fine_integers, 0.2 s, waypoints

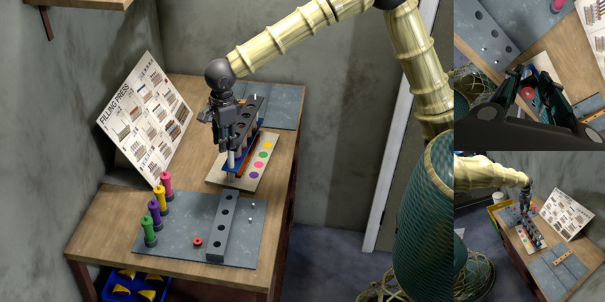R 720 -77 196, -1 0 -100, 61 -79 0, 31. Camera 405 997 1140, 21 -72 -66, -97 -25 -3
72022,-7718,19635,29738,10095,-106,3091

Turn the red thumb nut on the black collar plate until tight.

69964,-9028,19709,29640,10496,18,3024
